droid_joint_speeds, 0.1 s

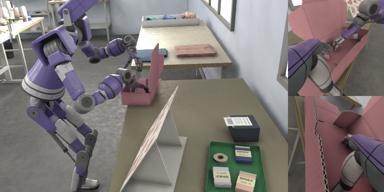R joints 52 24 -46 112 31 -71 6, 453 0 796, 2 0 -100, 69 73 2, 96, tips 17 -37 105, 21 130 107, 1 133 107, -13 131 104. L joints 30 43 11 109 93 -89 -21, 392 241 902, -26 -41 -87, -70 71 -13, 96, tips 15 26 115, 21 -119 116, 4 -119 118, -12 -120 114. Torso joints 415. Base. Camera 627 -1618 1579, -8 90 -43, 100 6 -5

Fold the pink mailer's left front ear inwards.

[0.03, 0.11, -0.05, 0.04, 0.27, 0.06, -0.28, 0.00, 0.000, 0.000, 0.000, 0.000, 0.000, 0.000, 0.000, 0.000, 0.000, 0.000, 0.000, 0.000, -1.20, -0.30, 0.96, 0.71, 0.11, 0.25, 0.06, 0.00, 0.000, -0.007, 0.009, 0.000, 0.047, 0.031, 0.000, 0.050, 0.031, 0.000, 0.037, 0.031, 0.000, 0.000, 0.000, 0.00]
